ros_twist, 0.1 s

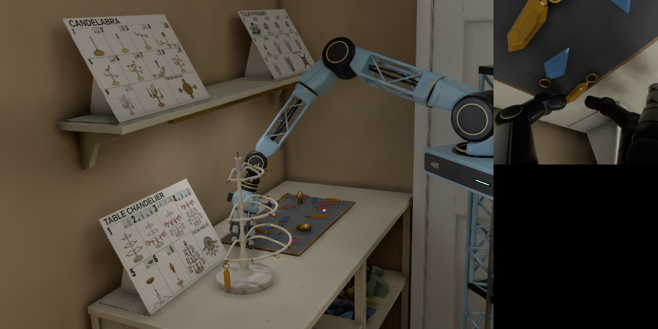R 685 -490 28, 34 3 -94, 11 99 7, 29, tips 0 -27 157, 30 124 157, 0 25 160, -30 125 157. Base. Camera 1190 1319 788, -29 -92 -26, -95 31 -5

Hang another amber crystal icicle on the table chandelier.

twist: {linear: {x: 0.001, y: -0.001, z: -0.045}, angular: {x: 0.00, y: 0.00, z: 0.00}}
gripper: {position: 0.029}
thumb: {thumb_x: 0.000, thumb_y: 0.000, thumb_z: 0.000}
index: {index_x: 0.000, index_y: 0.000, index_z: 0.000}
middle: {middle_x: 0.000, middle_y: 0.000, middle_z: 0.000}
ring: {ring_x: 0.000, ring_y: 0.000, ring_z: 0.000}
cmd_vel: {linear: {x: 0.000, y: 0.000}, angular: {z: 0.00}}
